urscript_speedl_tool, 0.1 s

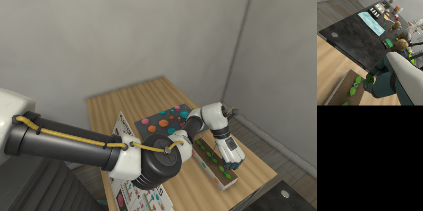R 251 568 312, 1 100 -3, 50 -3 -86, 1, tips 16 34 124, 16 56 126, 7 44 68, -10 42 60, -22 40 55. Base. Camera 697, -3 63 77, 100 5 0

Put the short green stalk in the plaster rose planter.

speedl(in_tool([0.000, -0.003, 0.115, 0.00, 0.00, 0.00]), a=5)
rq_move(255)
set_thumb([0.000, 0.000, 0.000])
set_index([0.000, 0.000, 0.000])
set_middle([0.000, 0.000, 0.000])
set_ring([0.000, 0.000, 0.000])
set_little([0.000, 0.000, 0.000])
set_base([0.000, 0.000, 0.00])
